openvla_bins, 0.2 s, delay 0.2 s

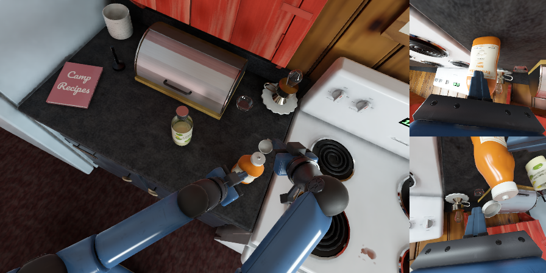R 206 24 613, -12 -40 91, -99 1 -12, 0. L 116 124 663, 65 -12 75, -50 -81 31, 0. Camera 756, 10 -41 -90

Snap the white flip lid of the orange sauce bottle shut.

127 128 120 128 128 128 0 128 128 128 128 128 128 2
